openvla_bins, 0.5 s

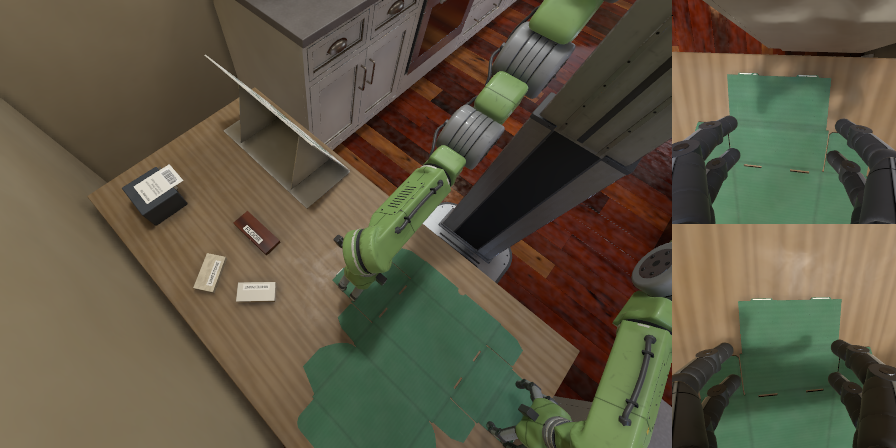R 72 129 762, 6 33 94, 68 -70 20, 96, tips 18 -57 148, 18 54 149, -18 54 149, -18 -54 149. L 382 403 646, 6 33 94, -69 70 -20, 96, tips 18 58 148, 18 -54 149, -18 -54 149, -18 54 149. Base. Camera 1625, 2 -41 -91

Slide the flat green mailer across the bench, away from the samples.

112 136 148 128 128 130 210 128 126 127 128 135 127 128 135 127 128 121 127 127 151 142 128 129 129 204 128 129 127 128 121 126 128 121 126 128 135 126 128 128 128
